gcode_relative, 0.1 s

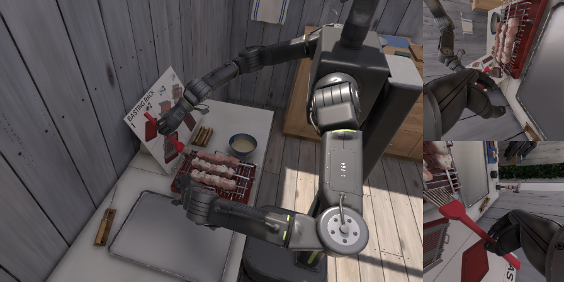R 600 163 206, 71 2 -71, -6 100 -4, 13, tips 12 24 104, 18 50 105, 3 50 105, -11 49 102, -23 46 92. L 443 406 187, 70 0 -71, 0 100 0, 38, tips 13 -14 105, 20 -65 105, 6 -65 105, -8 -34 55, -18 -33 50. Base. Camera 207 840 858, 21 -70 -68, -95 -30 1

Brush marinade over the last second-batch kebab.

T1 G91 G1 X-13.8 Y-11.0 Z1.9 A0.0 B0.0 C1.3 S0.2
T2 G91 G1 X0.0 Y0.0 Z0.0 A0.0 B0.0 C0.0 S38.0
